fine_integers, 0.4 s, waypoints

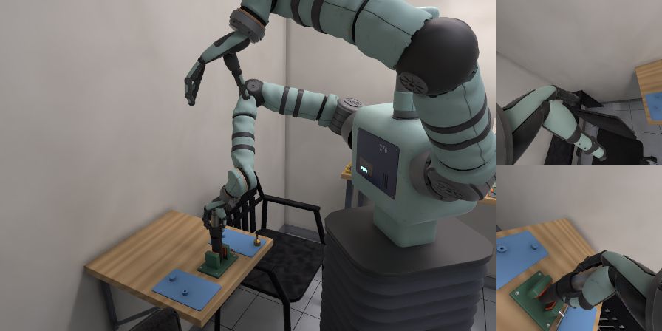R 479 -221 146, 0 1 -100, 80 -61 0, 35, tips 14 15 104, 20 63 105, 6 62 105. L 478 102 612, 0 0 -100, -100 0 0, 81, tips 13 10 103, 18 -89 104, 3 -90 105. Base. Camera 547 729 722, -17 -91 -36, -98 20 -3
47926,-22127,14558,-28108,-13936,-47,3505,1364,1493,10424,2025,6276,10506,551,6241,10474,47783,10212,61237,-22209,22211,-34,8060,1269,1031,10331,1783,-8904,10426,341,-8954,10524,0,0,0

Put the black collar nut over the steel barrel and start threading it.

47867,-22055,14439,-31200,-4680,81,2022,1626,3738,9852,1899,5403,10345,520,5468,10192,47834,10271,61249,-22211,22213,-29,8060,1269,1031,10332,1783,-8904,10426,341,-8954,10524,13,-5,-1
